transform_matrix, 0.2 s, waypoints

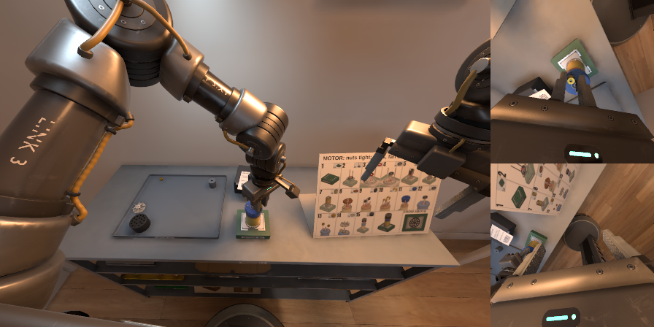R 359 -268 339, 0 0 -100, -64 -77 0, 110. L 428 -8 145, 0 0 -100, -71 70 0, 21. Base. Camera 133 8 589, 73 8 -67, 11 -99 0
right matrix: 0.773 -0.635 0.000 0.359 -0.635 -0.773 0.001 -0.268 0.000 -0.001 -1.000 0.339; gripper: 0.110
left matrix: -0.701 -0.713 0.000 0.428 -0.713 0.701 -0.004 -0.008 0.003 -0.003 -1.000 0.145; gripper: 0.021
base: 0.000 0.000 0.000

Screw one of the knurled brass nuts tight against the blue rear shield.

right matrix: 0.773 -0.635 0.000 0.359 -0.635 -0.773 0.000 -0.267 0.000 -0.001 -1.000 0.340
left matrix: -0.251 -0.968 0.000 0.431 -0.968 0.251 0.005 -0.010 -0.005 0.001 -1.000 0.145; gripper: 0.028
